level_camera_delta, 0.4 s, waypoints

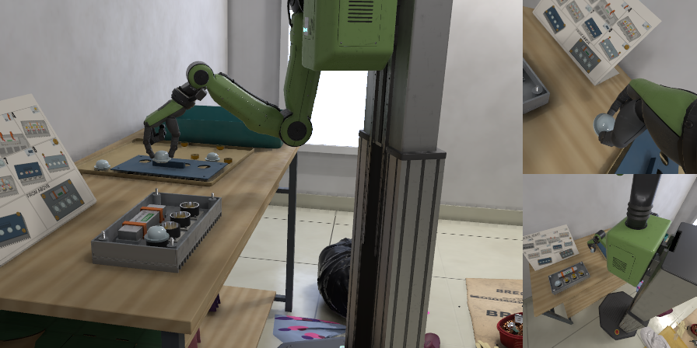R -253 352 1364, 0 100 0, -99 0 -17, 19, tips 15 23 124, 15 69 126, 6 45 63, -10 42 56. Base. Camera 461, 0 28 96, 100 -2 0

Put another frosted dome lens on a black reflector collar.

R500500499500500500485t501508498i501492498r500500500 B500500557
